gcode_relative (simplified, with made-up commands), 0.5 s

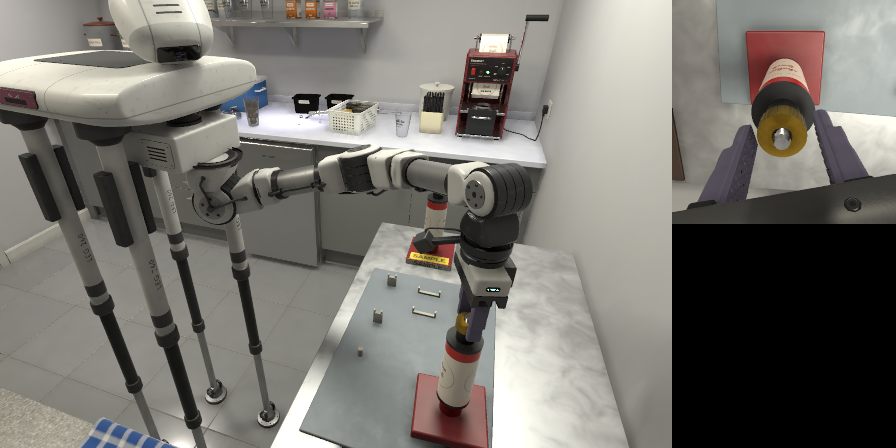R 852 -139 242, 0 -2 -100, -41 91 -1, 46. Base. Camera 872 -641 687, -39 77 -50, 90 44 -1

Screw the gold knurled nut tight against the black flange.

G91 G1 X0.2 Y-0.8 Z0.1 A0.6 B0.6 C58.9 S46.5
